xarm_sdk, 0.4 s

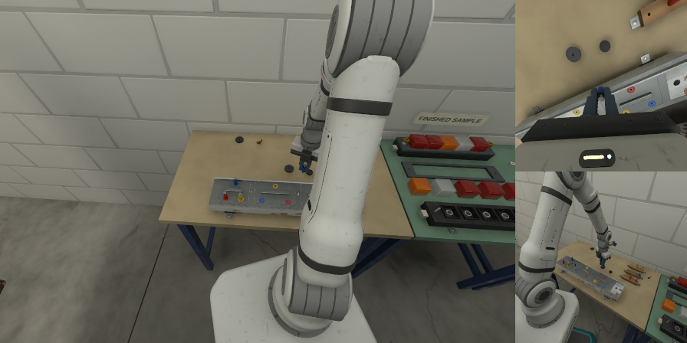R 447 -172 121, -1 0 -100, -65 -76 0, 12. Base. Head -15 52. Camera -3 130 747, 60 -17 -78, -27 -96 0
arm.set_servo_cartesian([446.5, -172.1, 120.9, 179.8, 0.2, -40.7])
arm.set_gripper_position(89)
base.move(0.0, 0.0, 0.0)
head.move(-15.4, 51.6)

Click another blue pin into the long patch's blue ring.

arm.set_servo_cartesian([413.6, -72.6, 126.5, 180.0, 0.2, -28.9])
arm.set_gripper_position(0)
base.move(0.1, 0.0, 0.0)
head.move(-15.3, 51.6)
